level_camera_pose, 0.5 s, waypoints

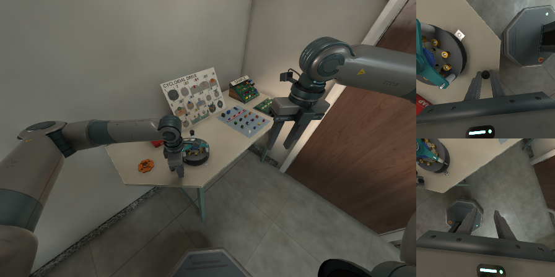R 236 344 318, 0 100 0, 100 0 6, 50. L -123 552 344, 0 100 -1, 11 -1 -99, 24. Base. Camera 1352, 0 70 71, 100 0 0
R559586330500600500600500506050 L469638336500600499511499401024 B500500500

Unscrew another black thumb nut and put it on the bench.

L469644336500600500507500400000
